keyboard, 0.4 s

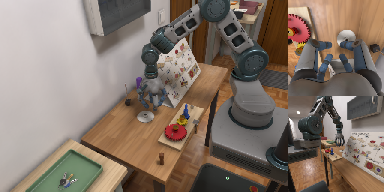R 1 641 791, 1 100 0, -19 1 98, 40, tips 0 -29 157, 30 0 158, 0 29 157, -29 0 157. Base. Camera 1500, -4 60 80, 100 7 0

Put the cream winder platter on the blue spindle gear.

> a33 f30 w17 q2
